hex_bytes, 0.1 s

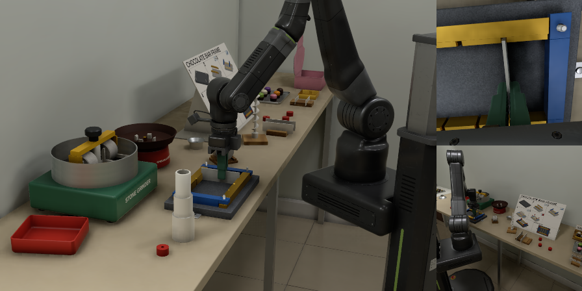R 20 595 1504, 0 100 0, 32 0 95, 2. Base. Camera 639, 0 32 95, 100 -1 0

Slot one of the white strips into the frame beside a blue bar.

800800800800800800DAB800800800
